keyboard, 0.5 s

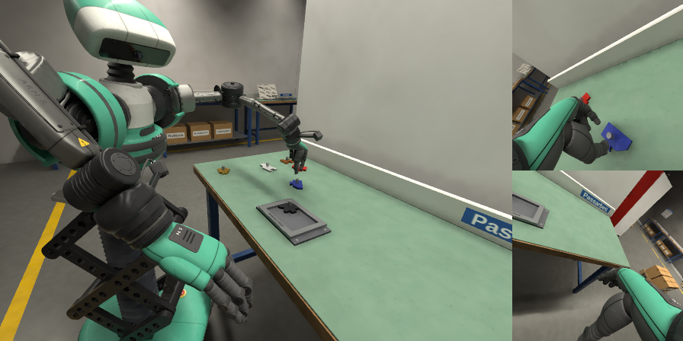R -68 312 255, 0 100 0, 100 0 -4, 96, tips 15 -12 123, 21 106 124, 4 106 125, -13 107 122, -28 104 102. L 184 349 884, 0 100 1, -53 0 -85, 19, tips 15 -23 124, 15 -70 126, 6 -44 74, -10 -40 66, -22 -39 59. Base. Camera 424, 1 38 93, 100 -3 0

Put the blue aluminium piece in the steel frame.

L> d2 f8 w5
